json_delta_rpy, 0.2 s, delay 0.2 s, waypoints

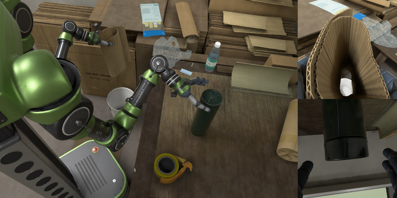R 609 -280 1028, 71 -56 -43, 63 78 1, 123, tips 0 -71 145, 12 70 147, -12 70 147. L 516 411 896, 83 8 -55, 8 -100 -2, 62, tips 0 40 145, 12 -39 146, -12 -39 147. Camera 78 -581 1781, 35 46 -82, 81 -59 2

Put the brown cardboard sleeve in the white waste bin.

{"right": {"position": {"x": 7.7, "y": 12.2, "z": 39.5}, "rotation": {"roll": -4.5, "pitch": -4.5, "yaw": -3.8}, "thumb": {"thumb_x": 0.0, "thumb_y": -0.2, "thumb_z": 0.3}, "index": {"index_x": 0.0, "index_y": -0.1, "index_z": 0.1}, "middle": {"middle_x": 0.0, "middle_y": -0.1, "middle_z": 0.1}}, "left": {"position": {"x": 0.0, "y": 2.3, "z": -9.2}, "rotation": {"roll": 0.4, "pitch": 3.4, "yaw": 0.0}, "grip": 0.38, "thumb": {"thumb_x": 0.0, "thumb_y": -5.0, "thumb_z": -0.3}, "index": {"index_x": 0.0, "index_y": 5.9, "index_z": -0.7}, "middle": {"middle_x": 0.0, "middle_y": 4.1, "middle_z": -0.2}}}
